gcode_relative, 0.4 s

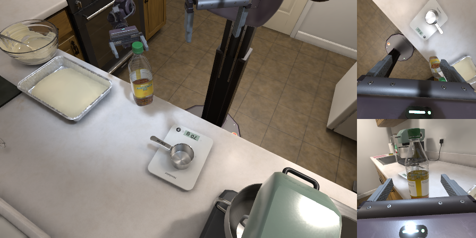R 344 -299 168, 59 81 -3, 81 -59 0, 110. L 440 46 432, 0 0 -100, 69 -72 0, 110. Camera 898 197 750, -52 -25 -82, -50 87 5

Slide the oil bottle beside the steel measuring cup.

T1 G91 G1 X10.5 Y15.5 Z-7.2 A-1.0 B0.4 C0.0 S110.0
